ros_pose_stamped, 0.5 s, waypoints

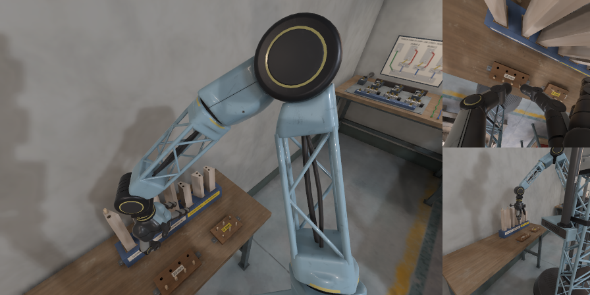R 390 359 215, 7 -4 -100, 83 -55 8, 16, tips 0 -21 176, 30 124 157, 0 18 178, -30 124 158. Base. Camera 24 192 908, 76 -10 -64, -13 -99 0
pose: {position: {x: 0.3905, y: 0.3589, z: 0.2151}, orientation: {x: 0.881, y: 0.472, z: 0.019, w: 0.035}}
gripper: {position: 0.0161}
thumb: {thumb_x: 0.0000, thumb_y: -0.0210, thumb_z: 0.1761}
index: {index_x: 0.0303, index_y: 0.1241, index_z: 0.1574}
middle: {middle_x: 0.0000, middle_y: 0.0183, middle_z: 0.1781}
ring: {ring_x: -0.0303, ring_y: 0.1242, ring_z: 0.1575}
base: {forward: 0.0000, left: 0.0000, turn_left: 0.000}

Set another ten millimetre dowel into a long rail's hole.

pose: {position: {x: 0.3459, y: 0.2954, z: 0.0615}, orientation: {x: 0.839, y: 0.542, z: 0.016, w: 0.032}}
thumb: {thumb_x: 0.0000, thumb_y: -0.0208, thumb_z: 0.1761}
index: {index_x: 0.0303, index_y: 0.1243, index_z: 0.1574}
middle: {middle_x: 0.0000, middle_y: 0.0181, middle_z: 0.1784}
ring: {ring_x: -0.0303, ring_y: 0.1253, ring_z: 0.1569}
base: {forward: 0.0001, left: 0.0000, turn_left: 0.000}
